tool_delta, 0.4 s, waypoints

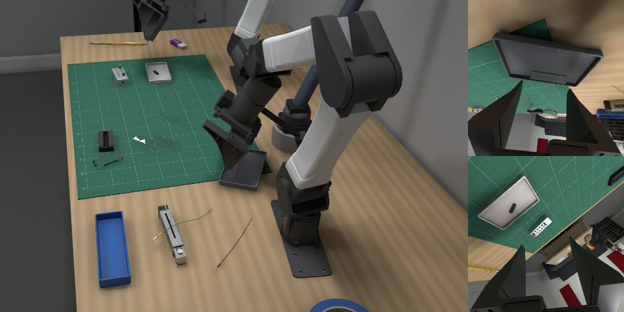R -189 543 1278, -51 79 -35, 0 -40 -91, 75. L 37 621 871, -46 88 12, -26 0 -97, 75. Camera 660, 3 58 81, 100 -6 0

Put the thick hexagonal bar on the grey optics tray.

L440518510508500512500
